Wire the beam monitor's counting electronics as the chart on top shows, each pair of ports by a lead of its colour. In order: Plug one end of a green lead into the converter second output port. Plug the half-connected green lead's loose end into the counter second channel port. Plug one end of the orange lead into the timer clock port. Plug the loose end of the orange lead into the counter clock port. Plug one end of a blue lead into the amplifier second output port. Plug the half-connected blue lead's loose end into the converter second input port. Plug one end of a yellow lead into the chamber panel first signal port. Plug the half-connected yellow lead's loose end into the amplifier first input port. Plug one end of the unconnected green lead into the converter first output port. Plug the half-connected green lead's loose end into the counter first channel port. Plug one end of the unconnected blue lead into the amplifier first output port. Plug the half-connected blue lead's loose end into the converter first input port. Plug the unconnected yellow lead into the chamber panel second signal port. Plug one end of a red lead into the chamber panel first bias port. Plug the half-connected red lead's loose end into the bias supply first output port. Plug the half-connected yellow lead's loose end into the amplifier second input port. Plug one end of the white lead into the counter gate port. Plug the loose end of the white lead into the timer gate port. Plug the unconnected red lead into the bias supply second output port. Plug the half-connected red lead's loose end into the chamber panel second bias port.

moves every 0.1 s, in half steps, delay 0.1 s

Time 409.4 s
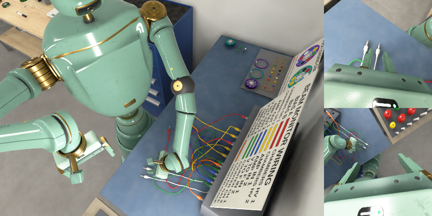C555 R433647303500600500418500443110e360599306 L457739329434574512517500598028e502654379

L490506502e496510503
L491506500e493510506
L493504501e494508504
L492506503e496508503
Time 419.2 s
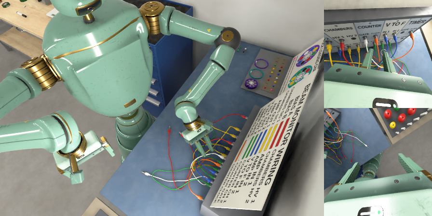C555 R433647303500600500418500443110e360599306 L522705332534574442414500449029e545629410

L456502495500538500500
L457502493500538500500
L457504493499538502500
L456506495499538502500
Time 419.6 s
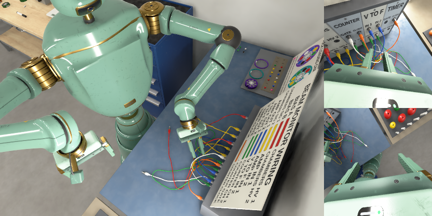C555 R433647303500600500418500443110e360599306 L512706330517574435403500475029e546628410

L455506497500538500500
L456506495500538500500
L458508496500538500500
L458510496500538500500
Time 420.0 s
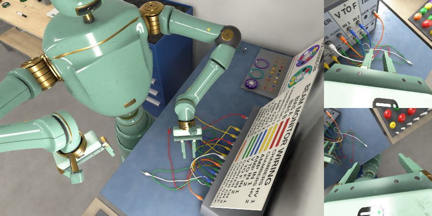C555 R433647303500600500418500443110e360599306 L504707329500574433400500500029e545627410

L458512496499538502500
L456512495499538502500
L455514497502540501500
L458516496500538500500
